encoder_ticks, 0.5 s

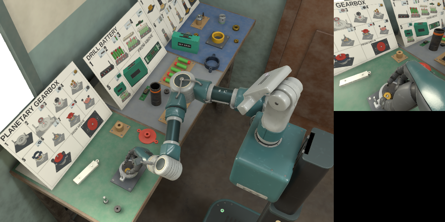R joints 84 -2 -99 108 -144 111 -10, 476 173 93, 50 40 -77, 62 -78 0, 20, tips 15 23 124, 15 72 125, 6 43 72, -10 39 63, -21 39 58. Torso joints 668. Base. Camera 48 621 1265, 29 -51 -81, -88 -47 -2
3008,2025,926,3280,409,3308,1935,20,15,23,124,15,72,125,6,43,72,-10,39,63,-21,39,58,668,0,0,2048

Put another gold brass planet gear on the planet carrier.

3042,2041,920,3303,442,3304,1951,29,15,16,124,15,78,125,6,44,74,-10,40,66,-21,39,60,666,0,0,2048
